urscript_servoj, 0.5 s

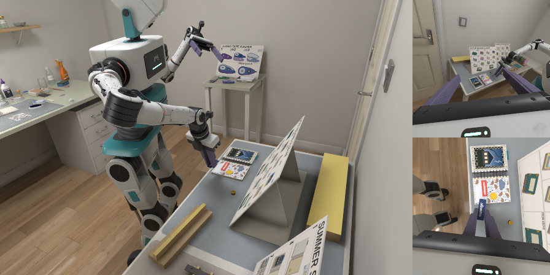R joints 92 53 -119 120 -106 48 7, 396 -161 85, 13 27 -95, 89 -45 -1, 20. L joints -21 47 68 129 -55 89 -8, 314 314 416, 55 -76 -36, -66 -65 37, 128. Torso joints 390. Base. Camera 605 -1026 704, -22 85 -49, 97 22 -6
servoj([1.5983, 0.9283, -2.0796, 2.0943, -1.8499, 0.8397, 0.1282]) # right
rq_move(215) # right
servoj([-0.3611, 0.8123, 1.1869, 2.2525, -0.9686, 1.5480, -0.1355]) # left
rq_move(0) # left
set_torso([0.390])
set_base([0.000, 0.000, 0.0000])

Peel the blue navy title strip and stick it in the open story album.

servoj([1.5731, 0.7173, -2.0681, 1.9603, -1.7567, 0.7985, -0.0389]) # right
rq_move(223) # right
servoj([-0.3593, 0.8167, 1.1894, 2.2512, -0.9648, 1.5479, -0.1313]) # left
set_torso([0.388])
set_base([0.000, 0.000, 0.0001])
